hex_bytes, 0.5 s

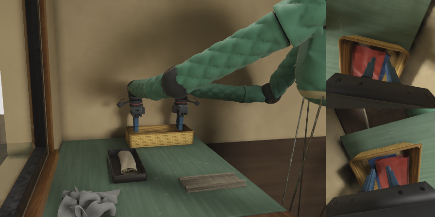R 89 394 1610, -6 100 -2, 23 0 -97, 30. L -138 394 1562, 0 100 0, -22 0 97, 29. Base. Camera 467, 0 18 98, 100 -1 0

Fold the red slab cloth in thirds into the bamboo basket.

8097E18AD80280D7FEBA08028298B0800800800BC0800800800
